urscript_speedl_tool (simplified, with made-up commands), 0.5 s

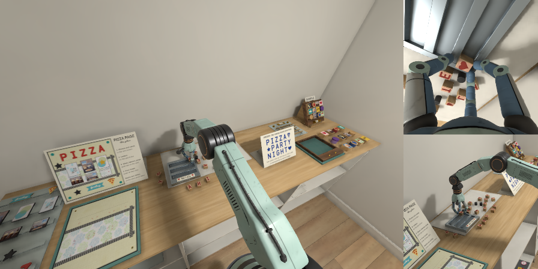R -83 690 629, -1 100 1, -35 -1 93, 32, tips 0 -44 147, 12 7 147, -12 7 147. Base. Camera 736, 0 62 79, 100 0 0

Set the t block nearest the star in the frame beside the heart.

speedl(in_tool([-0.012, -0.005, -0.028, 0.00, 0.00, 0.09]), a=5)
rq_move(199)
set_thumb([0.000, 0.000, 0.000])
set_index([0.000, 0.000, 0.000])
set_middle([0.000, 0.000, 0.000])
set_base([0.000, 0.000, 0.000])
